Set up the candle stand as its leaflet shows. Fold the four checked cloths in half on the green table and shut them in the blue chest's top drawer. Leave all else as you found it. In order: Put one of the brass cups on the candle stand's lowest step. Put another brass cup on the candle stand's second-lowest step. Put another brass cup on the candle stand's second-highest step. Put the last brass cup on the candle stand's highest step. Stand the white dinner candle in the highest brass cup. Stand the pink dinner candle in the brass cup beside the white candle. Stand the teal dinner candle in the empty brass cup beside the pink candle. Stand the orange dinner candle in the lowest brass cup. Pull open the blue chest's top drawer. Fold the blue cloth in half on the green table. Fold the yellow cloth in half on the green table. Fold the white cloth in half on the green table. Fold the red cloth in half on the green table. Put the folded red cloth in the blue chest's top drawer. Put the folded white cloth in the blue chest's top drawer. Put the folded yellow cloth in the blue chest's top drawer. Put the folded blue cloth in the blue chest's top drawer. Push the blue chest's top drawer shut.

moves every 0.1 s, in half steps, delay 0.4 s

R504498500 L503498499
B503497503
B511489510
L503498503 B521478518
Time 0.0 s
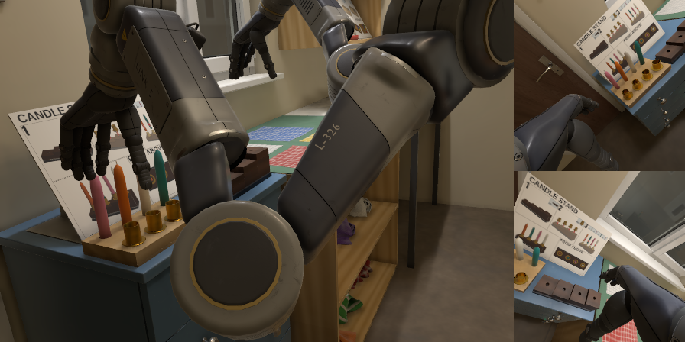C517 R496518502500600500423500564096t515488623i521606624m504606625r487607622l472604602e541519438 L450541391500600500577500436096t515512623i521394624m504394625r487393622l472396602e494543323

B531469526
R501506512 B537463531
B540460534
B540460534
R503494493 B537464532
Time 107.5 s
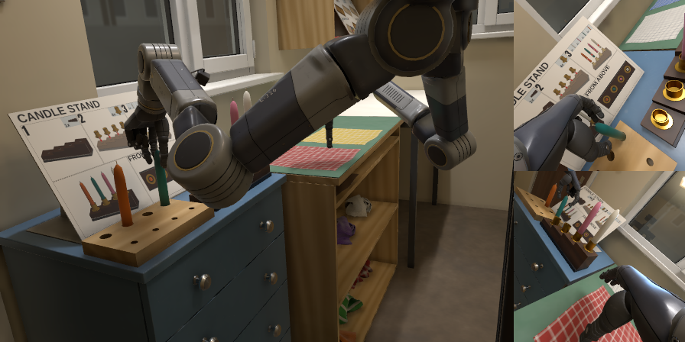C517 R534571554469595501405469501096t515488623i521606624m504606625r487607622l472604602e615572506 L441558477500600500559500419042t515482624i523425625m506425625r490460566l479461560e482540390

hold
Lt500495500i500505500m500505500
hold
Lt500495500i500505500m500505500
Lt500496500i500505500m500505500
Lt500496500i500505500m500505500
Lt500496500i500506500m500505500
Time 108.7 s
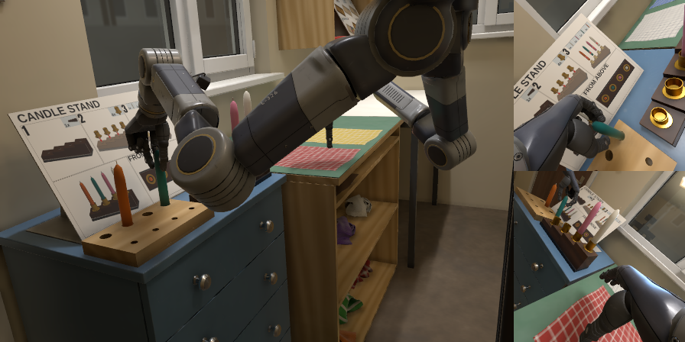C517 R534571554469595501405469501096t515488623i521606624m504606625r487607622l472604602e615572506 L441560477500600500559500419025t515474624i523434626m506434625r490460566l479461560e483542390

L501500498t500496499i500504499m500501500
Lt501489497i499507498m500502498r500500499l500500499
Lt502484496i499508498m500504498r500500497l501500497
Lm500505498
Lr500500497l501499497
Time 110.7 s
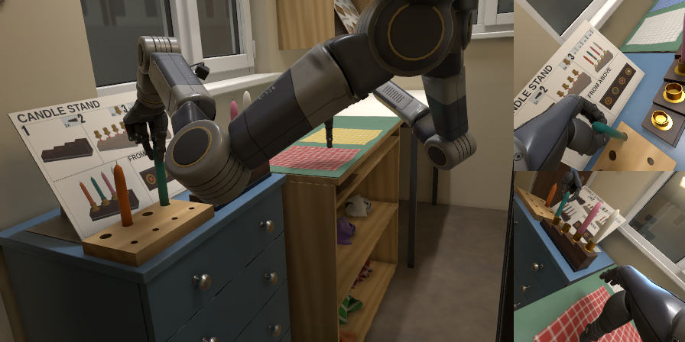C517 R534571554469595501405469501096t515488623i521606624m504606625r487607622l472604602e615572506 L441555477500600500559500419012t515469624i524440626m506442625r490458557l478459551e481539391

L541462487
L555466485
L559468495
L557472514
L551476533
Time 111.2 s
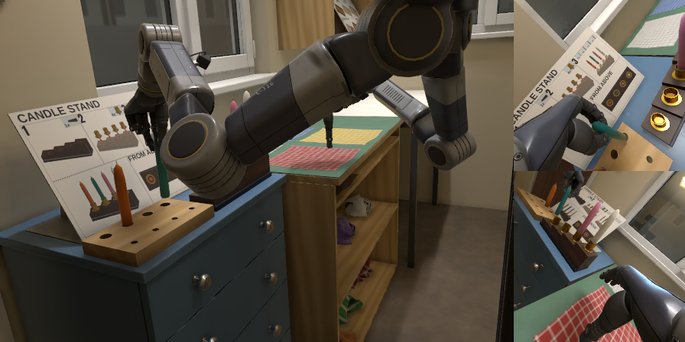C517 R534572554469595501405469502096t515488623i521606624m504606625r487607622l472604602e615572506 L444549476500600500559500419012t515469624i524440626m506442625r490457556l478458550e479536390

L545482548
L539486554e492476549
L536486557e494474550
L536488557e498478554
L536490557e504482556
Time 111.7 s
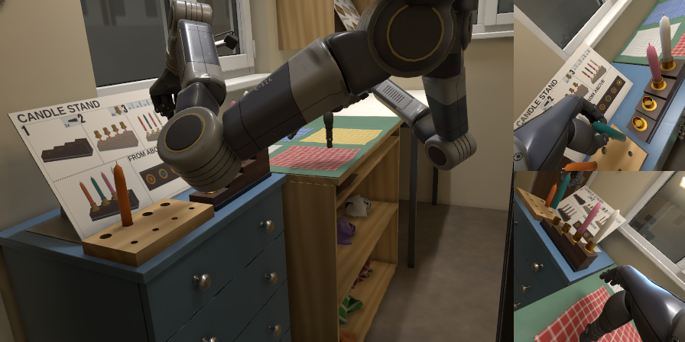C517 R534571554469595501405469501096t515488623i521606624m504606625r487607622l472604602e615572506 L458541479499600500559500419012t515469624i524440626m506442625r490457556l478458550e478534393

L534494556e507486553
L531500553e508486547
L525504542
L517502525
L509500510
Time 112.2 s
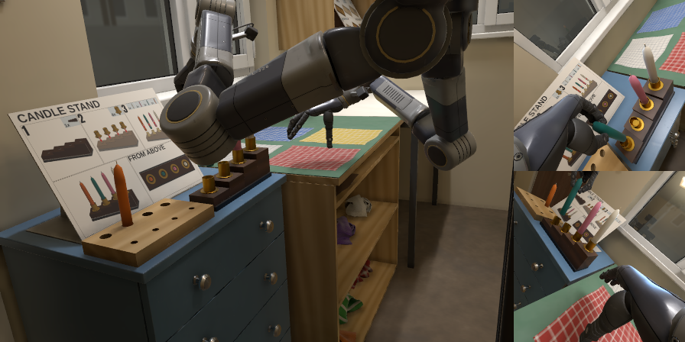C517 R534571554469595501405469501096t515488623i521606624m504606625r487607622l472604602e615572506 L468538495500600499559500419012t515469624i524440626m506442625r490457556l478458550e478528408

L504498502
hold
hold
L499500497
L499502497503500499500
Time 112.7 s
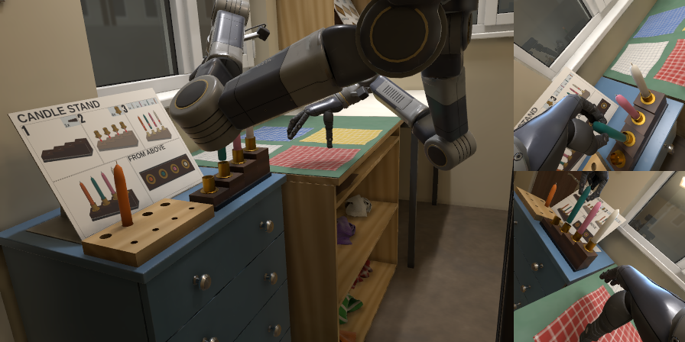C517 R534572554469595501405469502096t515488623i521606624m504606625r487607622l472604602e615572506 L474538505500600500559500419012t515469624i524440626m506442625r490457556l478458550e479526416

L500502496503500497500i498513495m500505498
L500500496503500497500
L501502498
L501504498
L501508498
L502510496
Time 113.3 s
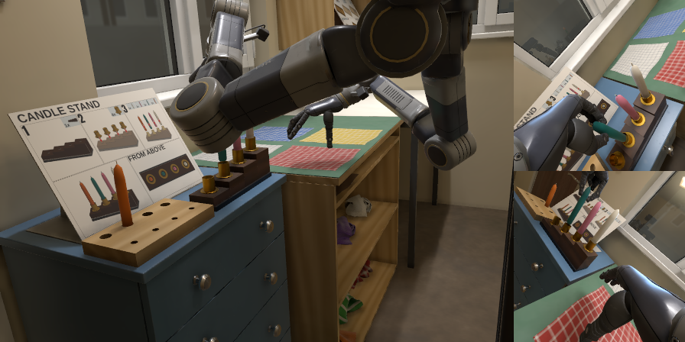C517 R534572554469595501405469502096t515488623i521606624m504606625r487607622l472604602e615572506 L474539505500600501559500419012t515469624i524440626m506442625r490457556l478458550e479527416

L502512496
L502512496
L501510498
L501510498
L501512498
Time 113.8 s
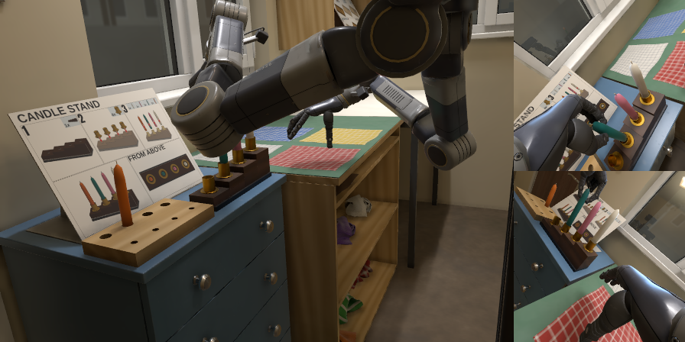C517 R534572554469595501405469502096t515488623i521606624m504606625r487607622l472604602e615572506 L474540505501600502559501419012t515469624i524441626m506442625r490457556l478458550e480529415

L502512496
L502512496
L501510498
L501508498
L501506498
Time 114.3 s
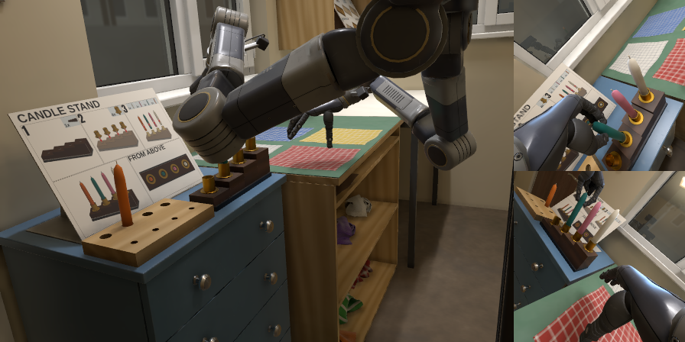C517 R534572554469595501405469501096t515488623i521606624m504606625r487607622l472604602e615572506 L474544505501600502559501419012t515469624i524441626m506442625r490457556l478458550e480531414

hold
Lt503483495i497514495
hold
hold
L502504496t502491498i498507498m500502500
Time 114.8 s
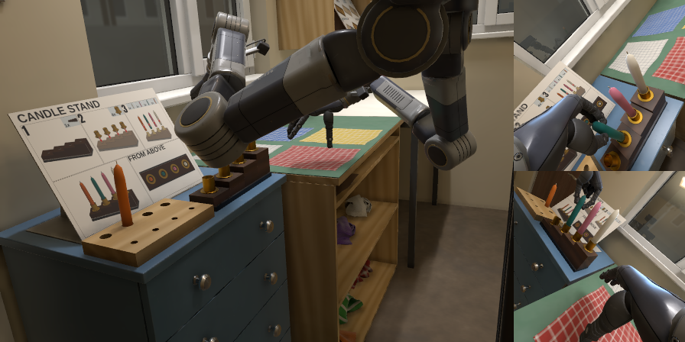C517 R534571554469595501405469501096t515488623i521606624m504606625r487607622l472604602e615572506 L474546505501600502559501419012t515468624i524441626m506442625r490457556l478458550e481532414

Lt500499500i501500500m500500501
L500502496t500501500i500499500m500499500
L501500498t500502500i500497500m500497500
L501498498t500503499i499497499m500496499
Lt500507499i500491499m500491499r500501502l500501501
Lt500511500i500486500m500486500r500502506l501502505
L502496496i500489500r500502506l500501504
L501488498r500503504l501502504
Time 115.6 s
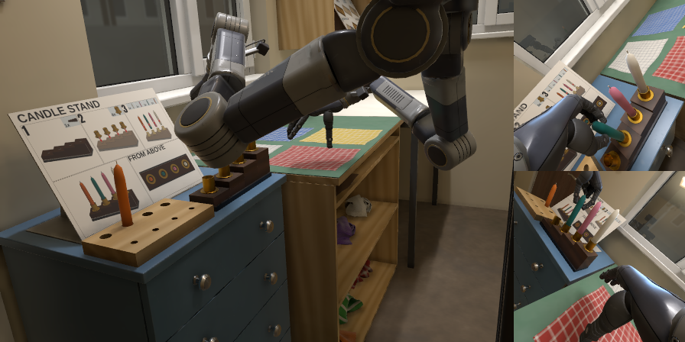C517 R534572554469595501405469502096t515488623i521606624m504606625r487607622l472604602e615572506 L474547505501600502559501419018t514471625i524438626m506439625r490457556l478458550e481533414

L501474498t501501500i500499500r500500504l501501504
L502452496l501501504e490468509
L497438492r500499503l500500502e487458510
L478450475l500500501
L461472459499500502500l500500501
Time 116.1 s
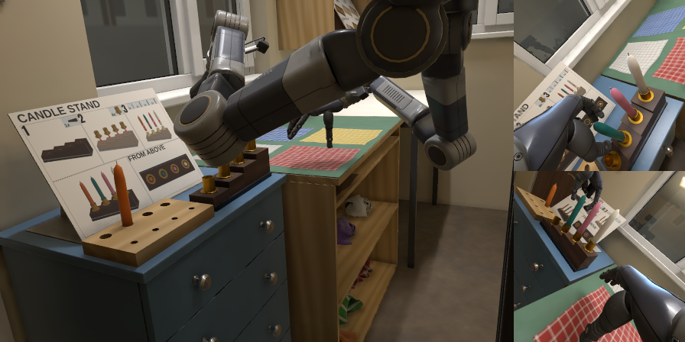C517 R534571554469595501405469501096t515488623i521606624m504606625r487607622l472604602e615572506 L474545505501600502559501419042t514482624i524424625m506425625r490461562l478461556e481532414

L451492448497500501500
L447502446
L447508446
L448508444499500502500e495510452
L451508443e495506452
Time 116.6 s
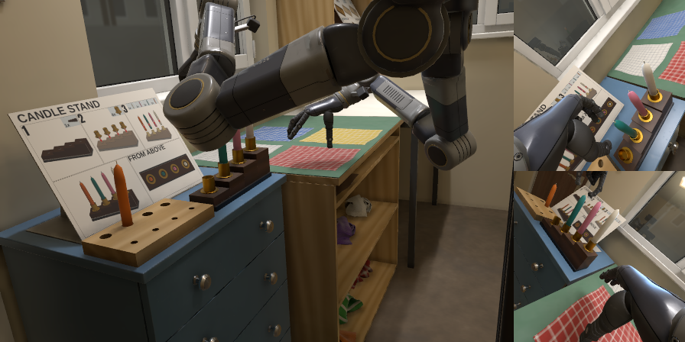C517 R534572554469595501405469502096t515488623i521606624m504606625r487607622l472604602e615572506 L468534499500600501559501419042t515482624i524424626m506425625r490460566l479461559e478525412

L451508442
L454510441
L454510441
L454510441
L454510441
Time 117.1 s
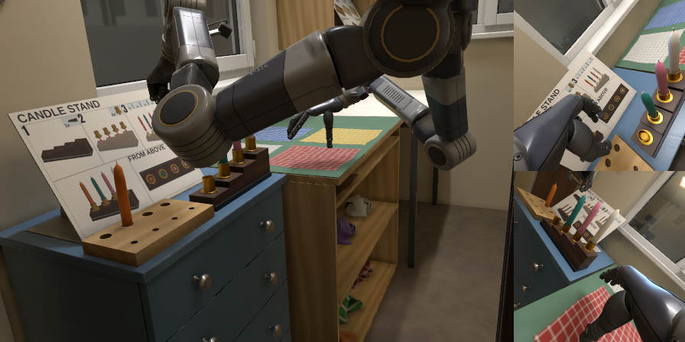C517 R534572554469595501405469502096t515488623i521606624m504606625r487607622l472604602e615572506 L453536484500600500559500419042t515482624i524424626m506425625r490460566l479461560e476528400

L456510441e504504460
L456510441
L454510441
L458514442
L464528452
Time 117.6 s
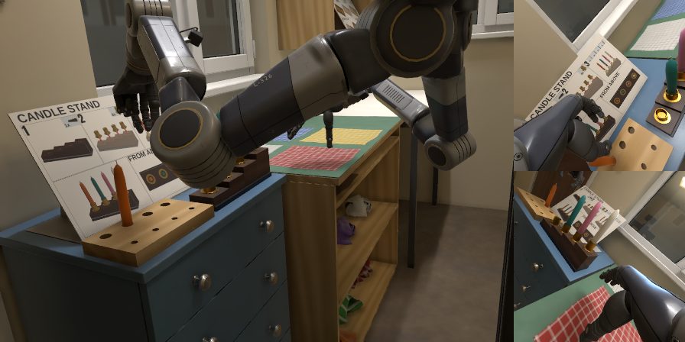C517 R534571554469595501405469501096t515488623i521606624m504606625r487607622l472604602e615572506 L441539469500600500559500419042t515482624i524424626m506425625r490460566l479461560e478532388

L472542464
L485538478
L497526492
L503514499
hold
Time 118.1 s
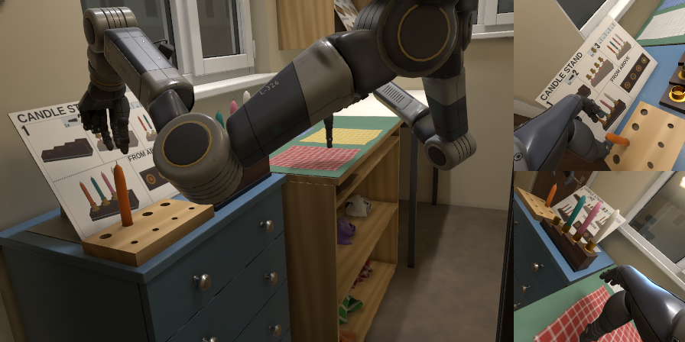C517 R534571554469595501405469501096t515488623i521606624m504606625r487607622l472604602e615572506 L429544454500600500559500419042t515482624i524424626m506425625r490460566l479461560e480535379

hold
hold
L503502499
L503510499
L501520498
L500528500
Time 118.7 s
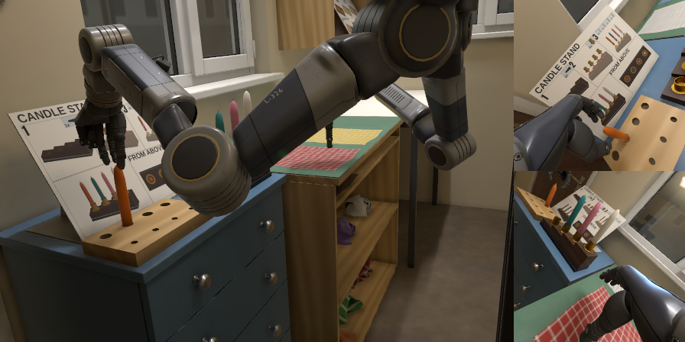C517 R534571554469595501405469501096t515488623i521606624m504606625r487607622l472604602e615572506 L427550452500600500559500419042t515482624i524424626m506425625r490460566l479461560e482539377

L501532498e509510495
L503530499
L503522499
L502514501
hold
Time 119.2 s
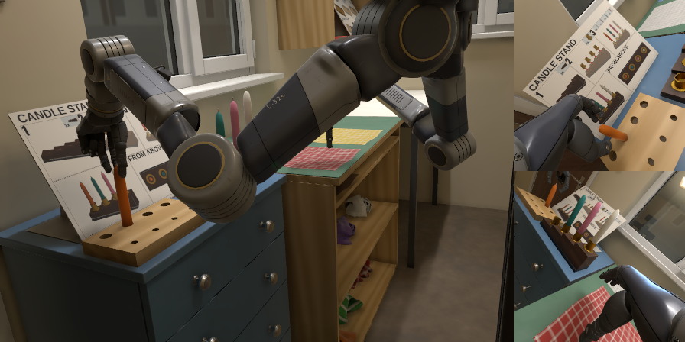C517 R534571554469595501405469501096t515488623i521606624m504606625r487607622l472604602e615572506 L427555452500600500559500419042t515482624i524424626m506425625r490460566l479461560e484541377

L503502499
hold
hold
Lt500496500i500505500m500504500
Lt500495500i500506500
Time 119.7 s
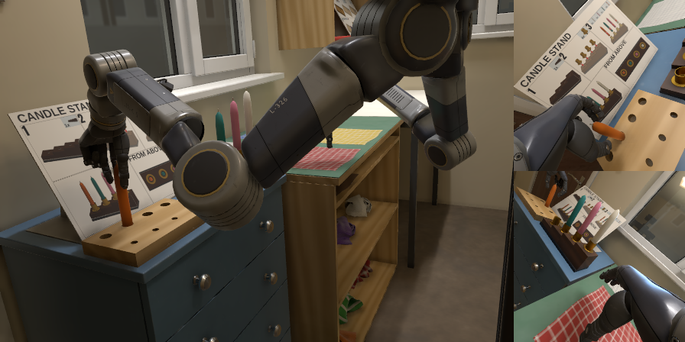C517 R534571554469595501405469501096t515488623i521606624m504606625r487607622l472604602e615572506 L427560452500600500559500419042t515482624i524424626m506425625r490460566l479461560e486543377

Lt500495500i500506500m500505500
Lt500496500i500506500m501505500
Lt500496500i500506500m501505500
Lt500496500i500506500m500505500
Lt500496500i500506500m500505500
Lt500496500i500506500m500505500
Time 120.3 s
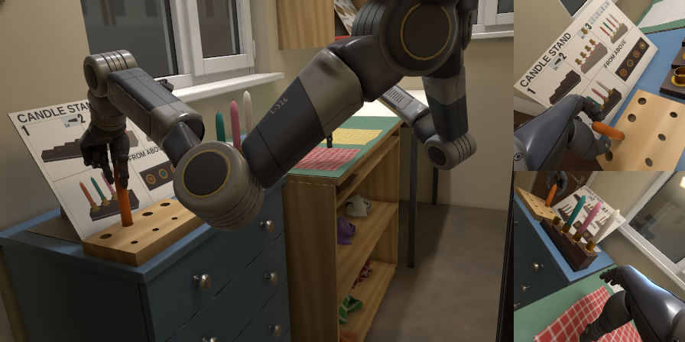C517 R534571554469595501405469501096t515488623i521606624m504606625r487607622l472604602e615572506 L427560452500600500559500419033t515477624i524430626m506429625r490460566l479461560e486543376

Lt500495500i500507500m500505500
Lt500498500m500505500
Lt500501500i499501499m500505500
Lm500503500
Lt501490498i499506498m500501499l500500499
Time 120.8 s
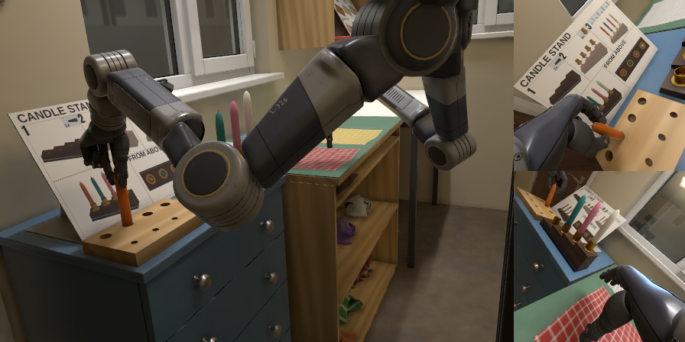C517 R534571554469595501405469501096t515488623i521606624m504606625r487607622l472604602e615572506 L427560452500600500559500419018t515472624i524439626m507437625r490460566l479461560e486543376

Lt501484496i499509498m500502498r500500497l501500497
Lt501484496m499504498
Li498509497r500500497l501499497
Lm499506497r500500497l501499497
hold
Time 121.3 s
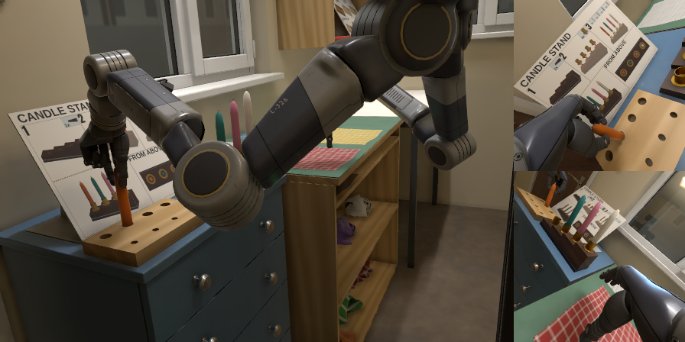C517 R534571554469595501405469501096t515488623i521606624m504606625r487607622l472604602e615572506 L427560452500600500559500419016t515473625i524441626m507442626r490460566l479461560e486543376

Lr500500497l500500498
hold
L501494498m500504498r500499497l500500498
L501488498
L503484499
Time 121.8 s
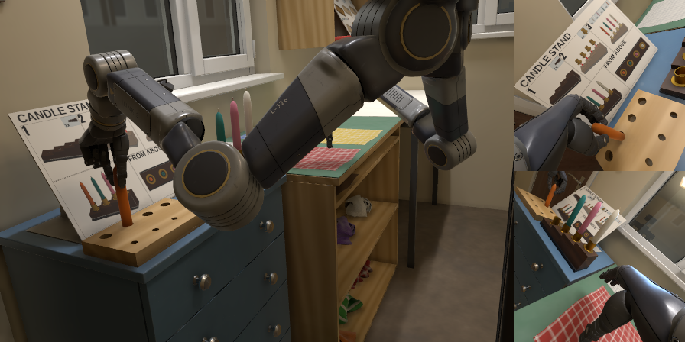C517 R534571554469595501405469501096t515488623i521606624m504606625r487607622l472604602e615572506 L427560452500600500559500419013t514470625i525443626m506442625r490460561l479460554e486543376

L502480501t503486496r500499498l500499499
L502476501
L503478499
L501482498m500505498r499499499l500499499
L501486498
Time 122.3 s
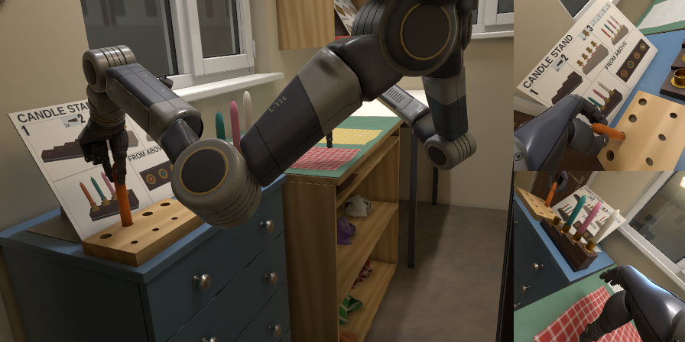C517 R534571554469595501405469501096t515488623i521606624m504606625r487607622l472604602e615572506 L427558452500600500559500419013t514470625i525443626m506441625r490459557l479460552e485542377

L503486499
L504480500
L515472496
L528466491
L543466486
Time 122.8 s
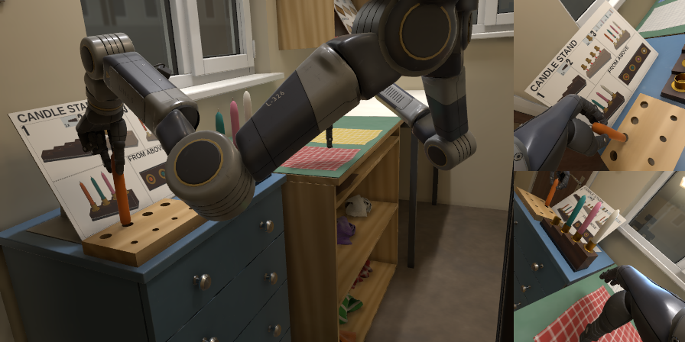C517 R534571554469595501405469501096t515488623i521606624m504606625r487607622l472604602e615572506 L427553452500600500559500419013t515470624i525443626m506442625r490457556l478458551e483540377

L555470489
L557476505
L553482523t503484495i497510496m500506497e495494507
L546490540t503482494i497511496m500507497
L539492550t503481494
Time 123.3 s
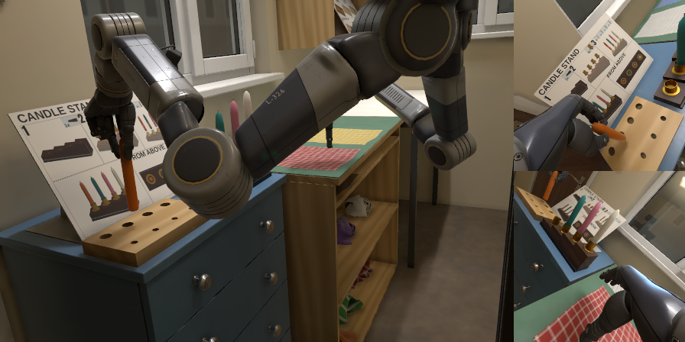C517 R534571554469595501405469501096t515488623i521606624m504606625r487607622l472604602e615572506 L433546450500600500559500419013t515470624i525443626m506442625r490457556l478458550e483539376

L536494553
L536494553t503482494
L536494553
L536494553
L536496553e488484536
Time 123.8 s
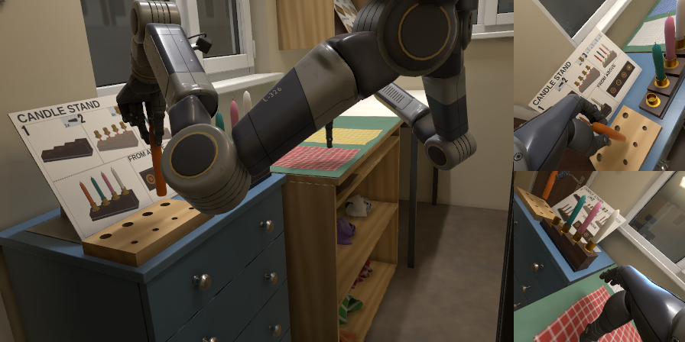C517 R534571554469595501405469501096t515488623i521606624m504606625r487607622l472604602e615572506 L447542459500600500559500419012t515469624i524442626m506442625r490457556l478458550e482538379

L536496553
L536498553
L536502553
L531504549
L527504543
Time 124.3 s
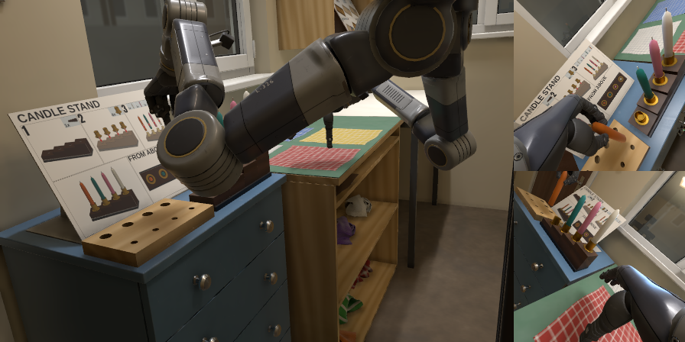C517 R534572554469595501405469502096t515488623i521606624m504606625r487607622l472604602e615572506 L457541474500600500559500419012t515469624i524442626m506441625r490457556l478458550e479536389

L519502530
L512502518
L506500507
hold
hold
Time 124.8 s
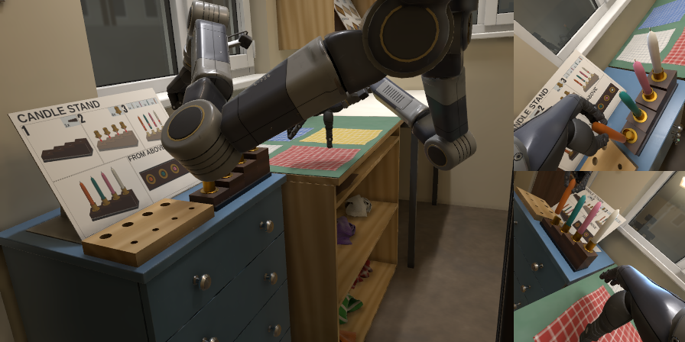C517 R534572554469595501405469501096t515488623i521606624m504606625r487607622l472604602e615572506 L464542487500600500559500419012t515469624i524442626m506441625r490457556l478458550e479534400

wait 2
L501500498
L501502498503500499500
L501502498
L501500498503500499500
L501500498503500499500
L501502498
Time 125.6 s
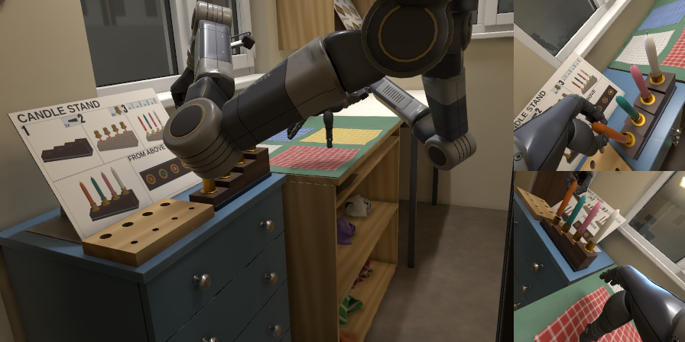C517 R534572554469595501405469502096t515488623i521606624m504606625r487607622l472604602e615572506 L466542490500600500559500419012t515469624i524442626m506441625r490457556l478458550e479533403

L501504498
L501508498
L503510499
L503512499
L501512498
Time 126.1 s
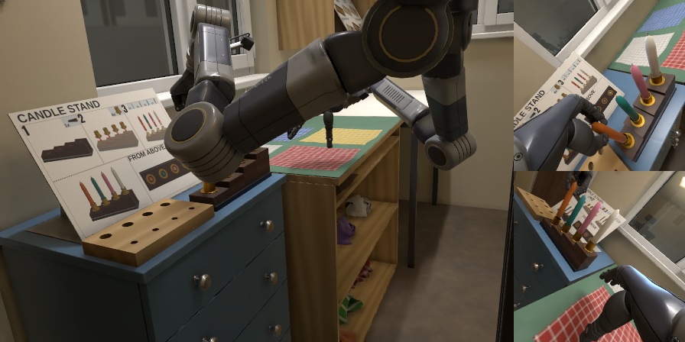C517 R534572554469595501405469501096t515488623i521606624m504606625r487607622l472604602e615572506 L466543490501600502559501419012t515469624i524442626m506441625r490457556l478458550e479535402

L502512496
L502512496
L501510498
L501510498
L501512498
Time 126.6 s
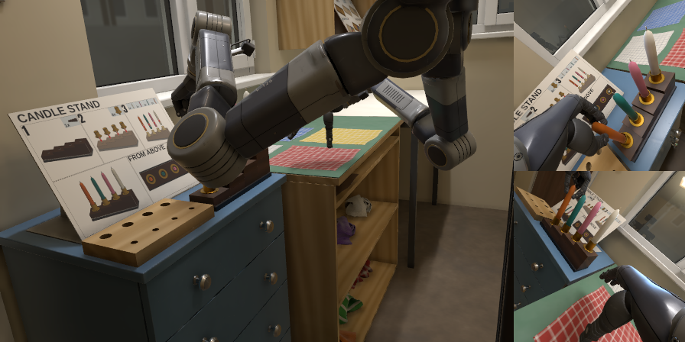C517 R534572554469595501405469501096t515488623i521606624m504606625r487607622l472604602e615572506 L466546490501600502559501419012t515469624i524442626m506441625r490457556l478458550e480537401

L501512498e501502494
L501508498
L502506496
hold
L501506498
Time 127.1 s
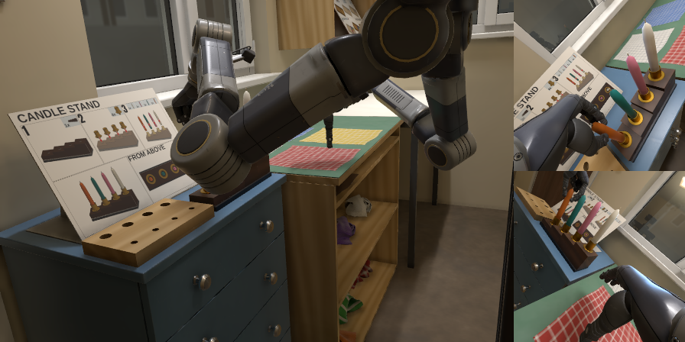C517 R534572554469595501405469501096t515488623i521606624m504606625r487607622l472604602e615572506 L466550490501600502559501419012t515469624i524442626m506441625r490457556l478458550e481539400

hold
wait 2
Le516524514
Le529542528
Le536546533
Le539542537
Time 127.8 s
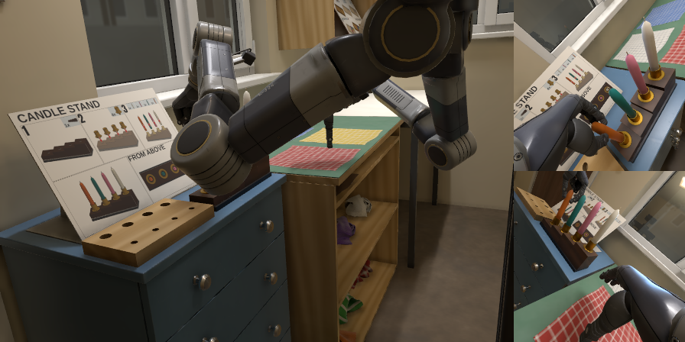C517 R534572554469595501405469501096t515488623i521606624m504606625r487607622l472604602e615572506 L466550490501600502559502419012t515469624i524442626m506442625r490457556l478458550e481539400

Le540538537
Le540534537
Le540530537
Le540526537
Lt501488497i498509497m500505498e536520533
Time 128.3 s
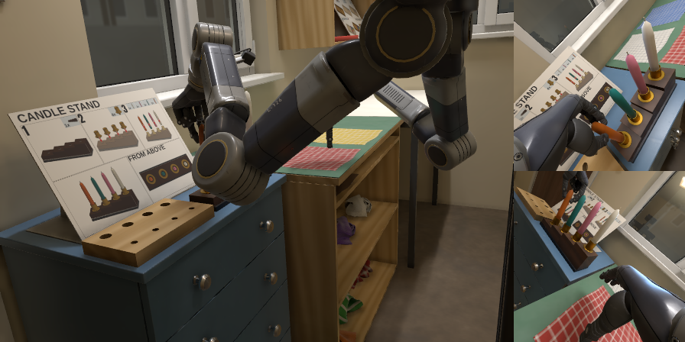C517 R534571554469595501405469501096t515488623i521606624m504606625r487607622l472604602e615572506 L466550490501600503559502419012t515469624i524442626m506442625r490457556l478458550e488548406

L502504496t500496499i499503499m500502499
Lt500501500i500499500m500499500
L501502498t500502500i500497500m500497500
L501500498t500503500i500496500m500496500
Lt500504500i500495500m500495500
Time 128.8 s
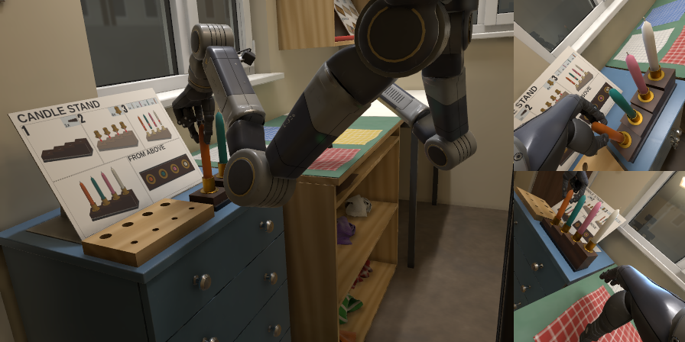C517 R534571554469595501405469501096t515488623i521606624m504606625r487607622l472604602e615572506 L466550490501600503559502419012t515469624i524442626m506442625r490457556l478458550e498555416

Lt501511500i500485499m500488500r500503503l500501501
Lt501508500i499487499m500489500r500502506l501502505
L502496496t500504500i499492500r500501505l500501504
L502486496r500500503l501501506
L501472498r500500502
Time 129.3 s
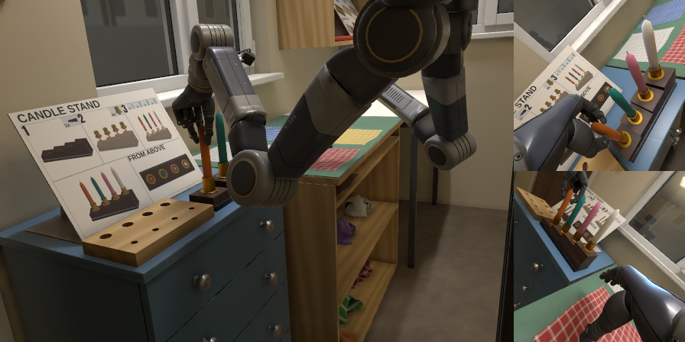C517 R534572554469595501405469501096t515488623i521606624m504606625r487607622l472604602e615572506 L466551490501600502559501419021t514474624i524438626m506437625r490457556l478458550e499555417

L502450496r500500502l501501504
L504438486r500500502l500500502e473466512
L511456461501494503500i500500499r500500502e484486493
L515482437502488505500r500500502
L518500423504486506500r500500502
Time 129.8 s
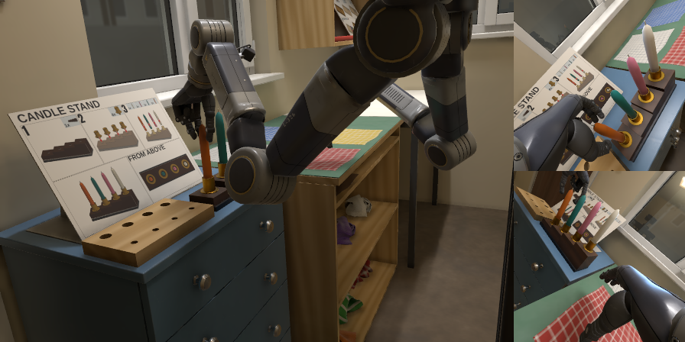C517 R534571554469595501405469501096t515488623i521606624m504606625r487607622l472604602e615572506 L466548490501600502559501419040t515481624i524425626m506426625r490460562l479461558e497553418

L518510418505486504500
L518516418503486503500
L518522423502486505500
L514538432505486509500
L512554442506486511500
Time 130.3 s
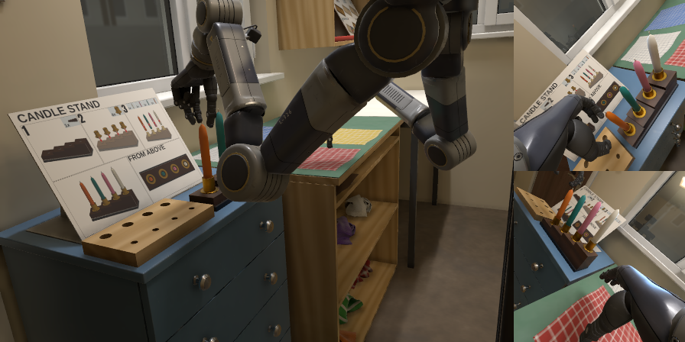C517 R534572554469595501405469501096t515488623i521606624m504606625r487607622l472604602e615572506 L468539481498600504564504423040t515481624i524426625m506426625r490460565l478461560e496553414

L511564450508486512500
L509568456510488513500
L508568458510488513500
L510568456510488513500
L510570456510488513500
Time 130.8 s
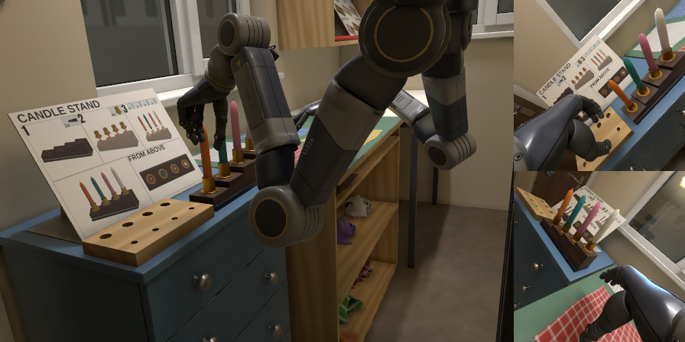C517 R534572554469595501405469501096t515488623i521606624m504606625r487607622l472604602e615572506 L472546461491599508573512433040t515481624i524425625m506426625r490460566l478461560e509567401

L509570456509488515500
L510570458509488515500
L509570460511488514500
L504572465511490516500
L500576474509492515500
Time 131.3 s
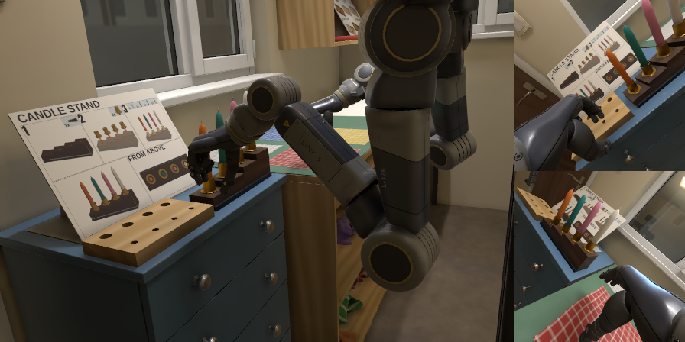C517 R534571554469595501405469501096t515488623i521606624m504606625r487607622l472604602e615572506 L474567448476596516578528445040t515481624i524425625m506426625r490460566l478461560e551577390

L497578488509496515500
L492578499511498516500
L490578502509498515500
L490570502507500514500
L493550501506500511500
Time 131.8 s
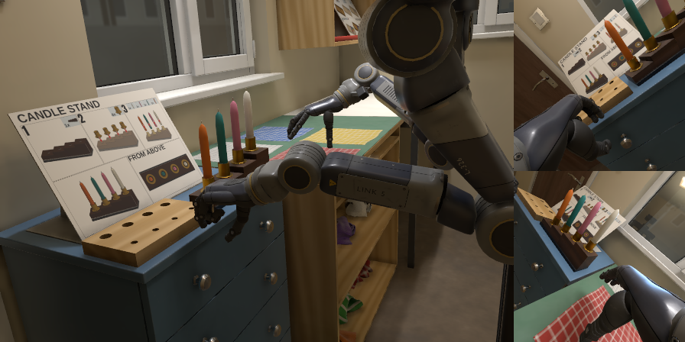C517 R534572554469595501405469502096t515488623i521606624m504606625r487607622l472604602e615572506 L475587439462590521578543455040t515481624i524425625m506426625r490460566l478461560e584567387

L496528500503500508500
L498510499
hold
L501500498
hold
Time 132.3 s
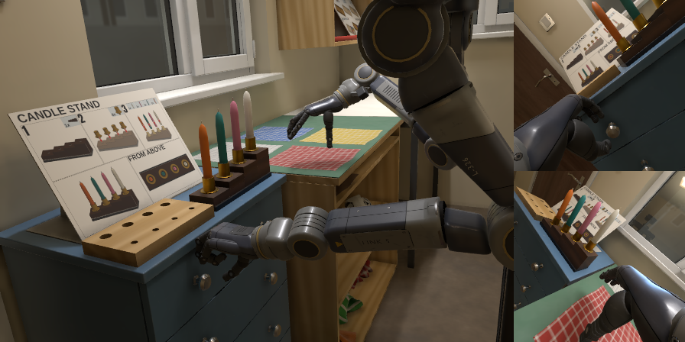C517 R534572554469595501405469501096t515488623i521606624m504606625r487607622l472604602e615572506 L472606439451583527572556459040t515481624i524425625m506426625r490460566l478461560e583566377

Lt500497500i500503500m500503500
L497500501t500496499i500501500m500501500
L495502502t501490499i500503500m500503500r500500498l501500498
L489504504503500499500t500498500i500500501m500500501r501500500l501500500
L486506507t500494499i500503500m500503499r500500499l500500499
L484508506t500504501i500501500m501500500r500500501l500500501
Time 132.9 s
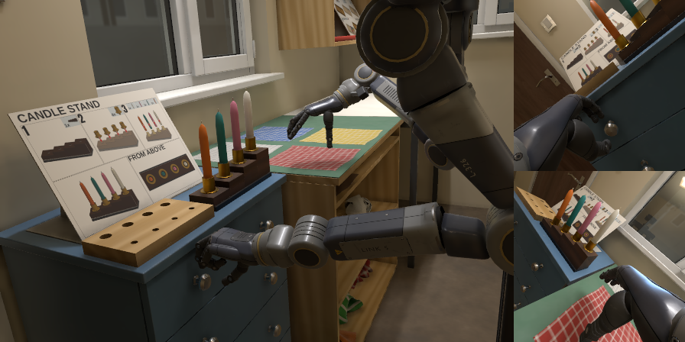C517 R534572554469595501405469501096t515488623i521606624m504606625r487607622l472604602e615572506 L472608439450582527571557460039t515480624i524426625m506427625r490460566l478461560e582566376

L487512505
L489514504m500498501
L490520507t500502500m500496501
L491524505499500497500
L489528504m500496501
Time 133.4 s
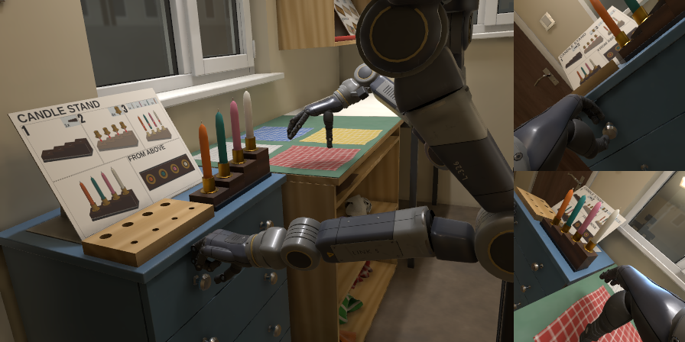C517 R534572554469595501405469501096t515488623i521606624m504606625r487607622l472604602e615572506 L469609441450582528572557460028t515473624i524429625m506430625r490460565l479461559e578568377

L492518503
L498508499m500498500
hold
L498506499m500497501
hold
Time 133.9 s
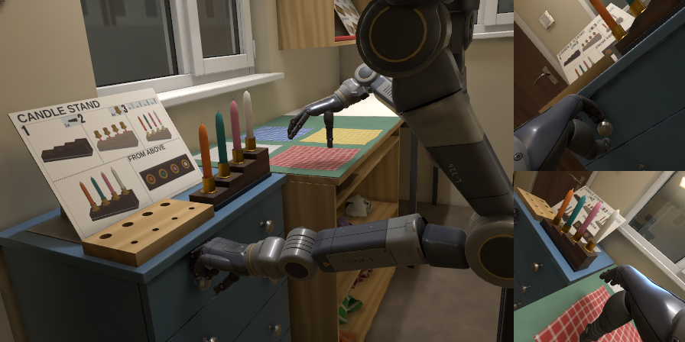C517 R534571554469595501405469501096t515488623i521606624m504606625r487607622l472604602e615572506 L467613442449581528571559461034t515478624i524429625m507428625r490460566l479461560e575570377

hold
Lt500495500i500505500m500498501
Lm500499500
Lt500495500i500499500
Lt500495500i500499500
hold
